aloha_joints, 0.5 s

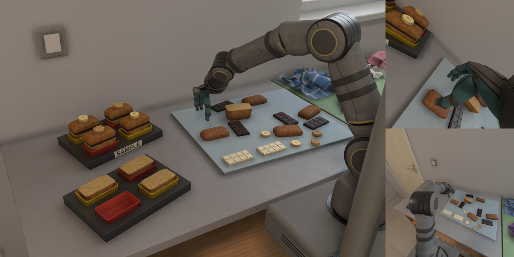R joints -20 24 -1 99 -35 27 54, 559 143 101, 0 0 -100, 99 -12 0, 56, tips 13 5 104, 18 73 105, 4 73 105. Torso joints 535. Base. Camera -397 692 693, 76 -41 -51, -47 -88 1
[-0.358, 0.423, -0.013, 1.727, -0.617, 0.474, 0.949, 0.69, 0.013, 0.005, 0.104, 0.018, 0.073, 0.105, 0.004, 0.073, 0.105, 0.535, 0.000, 0.000, 0.000]

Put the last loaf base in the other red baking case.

[-0.026, 0.506, 0.027, 1.613, -0.452, 0.433, 0.642, 0.70, 0.013, 0.004, 0.104, 0.018, 0.073, 0.105, 0.004, 0.073, 0.105, 0.535, 0.000, 0.000, 0.000]
